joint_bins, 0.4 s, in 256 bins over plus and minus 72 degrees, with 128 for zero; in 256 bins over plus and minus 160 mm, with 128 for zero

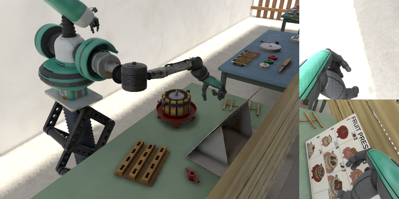R joints 70 108 -75 107 65 -55 52, 386 -601 1037, 1 -2 -100, 76 -65 2, 55, tips 15 12 124, 23 82 126, 6 82 125, -10 40 66, -22 39 60. L joints 35 65 0 103 54 -95 27, 482 467 1154, -1 -1 -100, -94 -34 1, 22, tips 15 -21 124, 15 -73 125, 7 -43 74, -10 -40 66, -21 -39 59. Torso joints 323. Base. Camera -599 -1152 1695, 61 61 -52, 69 -72 -3

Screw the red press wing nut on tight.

132 150 122 123 163 143 75 148 128 128 128 128 128 128 128 128 128 128 128 128 128 128 128 128 128 128 128 128 128 128 60 128 128 128 128 128 128 128 128 128 128 128 128 128 128 128 128 128 128 128
